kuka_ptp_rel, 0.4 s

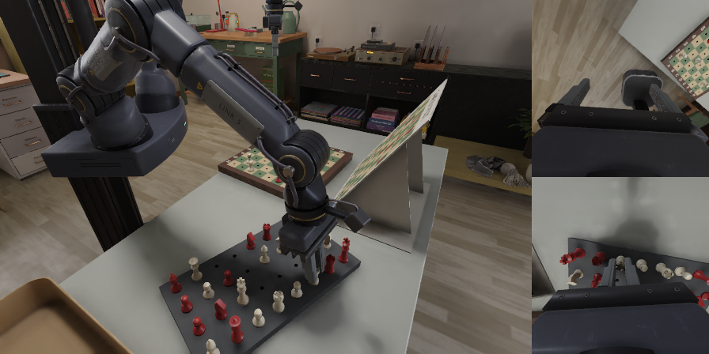R joints 29 54 -9 58 -12 47 9, 565 -542 48, 14 -10 -98, -60 -80 0, 15. L joints 1 24 -3 79 -19 76 0, 504 308 289, 0 0 -100, 0 -100 0, 110. Torso joints 507. Base. Camera 492 -877 468, -3 84 -55, 100 2 -2

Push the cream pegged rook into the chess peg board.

R: PTP_REL {A1 -2.68, A2 -5.51, A3 -0.64, A4 3.13, A5 -0.30, A6 2.91, A7 1.13}
R: GRIP(0.2)
